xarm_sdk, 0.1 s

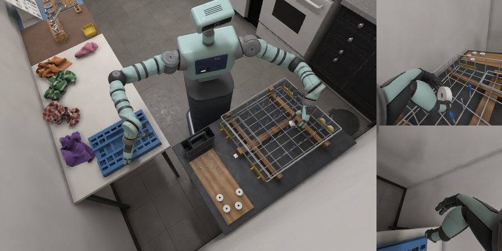R 523 -531 1104, -12 -33 -94, 94 -34 0, 45, tips 13 10 105, 20 68 105, 6 68 105. L 516 344 1065, 0 -46 -89, -100 2 -1, 31, tips 13 -17 104, 20 -59 105, 6 -61 105. Base. Camera 923 -201 2101, -45 0 -89, 19 98 -10
right.set_servo_cartesian([523.0, -530.7, 1103.7, 179.9, 20.2, 70.1])
right.set_gripper_position(476)
right.move_thumb(12.7, 10.0, 104.6)
right.move_index(20.4, 67.8, 105.2)
right.move_middle(5.7, 67.8, 105.3)
left.set_servo_cartesian([515.8, 344.3, 1064.5, -179.2, -27.2, -91.4])
left.set_gripper_position(324)
left.move_thumb(13.4, -16.7, 104.4)
left.move_index(20.2, -59.3, 105.2)
left.move_middle(5.7, -60.7, 105.2)
base.move(0.0, 0.0, 0.0)

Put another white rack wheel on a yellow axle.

right.set_servo_cartesian([526.2, -533.0, 1100.7, 180.0, 20.2, 70.1])
right.move_thumb(13.4, 9.8, 104.4)
right.move_index(20.3, 67.9, 105.2)
left.set_servo_cartesian([518.9, 342.5, 1063.8, -179.3, -27.2, -91.3])
left.set_gripper_position(161)
left.move_thumb(14.7, -30.9, 101.4)
left.move_index(19.2, -52.0, 103.5)
left.move_middle(5.5, -53.5, 103.1)
base.move(-0.1, 0.0, 0.0)
